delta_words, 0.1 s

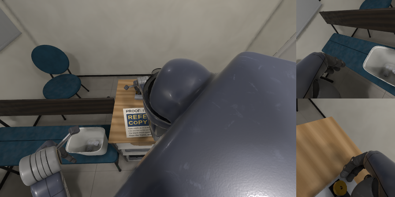R -81 729 599, 1 100 0, -34 0 94, 35, tips 15 22 124, 23 71 125, 6 72 125, -10 41 64, -22 39 58. L -352 542 108, 0 100 0, 88 0 -47, 96, tips 15 12 123, 21 -106 124, 4 -106 125, -13 -107 122, -28 -104 102. Base. Head -62 54. Camera 772, 0 81 59, 100 0 0

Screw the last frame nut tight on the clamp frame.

R down 2 near 1 tipnear 1 ccw 21 open 1t500499500i500500500m500500500r500500502l500500500 L right 0 E501500
